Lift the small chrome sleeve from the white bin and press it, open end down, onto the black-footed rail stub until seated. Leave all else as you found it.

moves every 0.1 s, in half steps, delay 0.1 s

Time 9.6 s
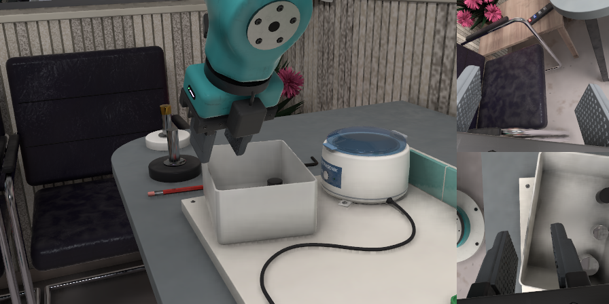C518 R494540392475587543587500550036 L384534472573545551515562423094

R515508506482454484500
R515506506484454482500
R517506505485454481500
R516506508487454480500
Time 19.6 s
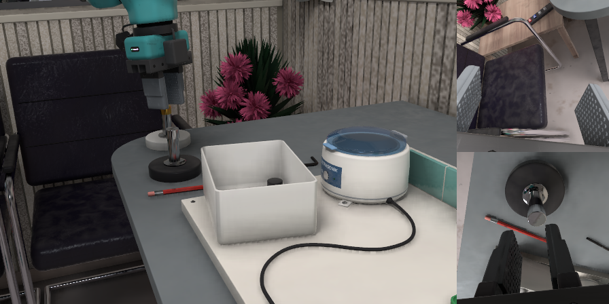C518 R473539445506600497561499579026 L384534472573545551515562423094

R523504426516526520500
R523504426519526521500
R524502427519526518500
R524502430519526518500
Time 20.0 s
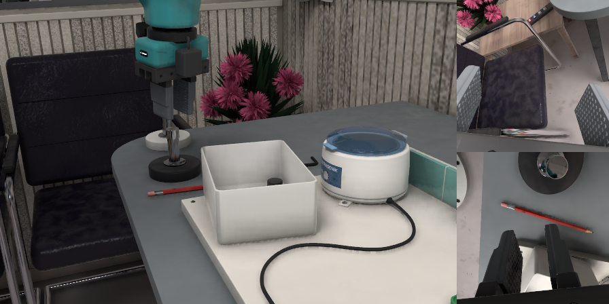C518 R477539429492599511576499566026 L384534472573545551515562423094

R522504429521526517500
R524502427522526515500
R524500427521526514500
R525502429523524513500
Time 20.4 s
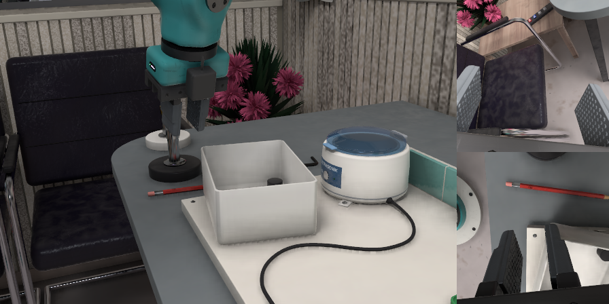C518 R483540413484594530587499549026 L384534472573545551515562423094

R525502429524524511500
R528502429523526510500
R526500433523524510500
R523500439522520508500
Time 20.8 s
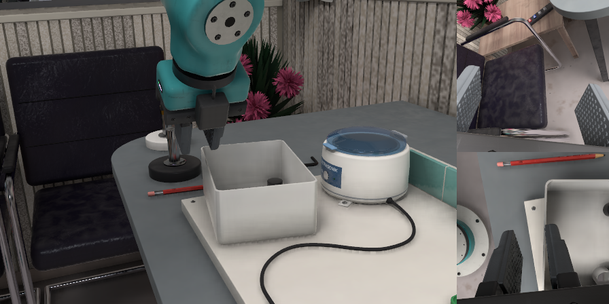C518 R488540398485586549595499531026 L384534472573545551515562423094

R519502449518518506500
R516502459514514504500
R512500470510510503500
R508498481507508502500
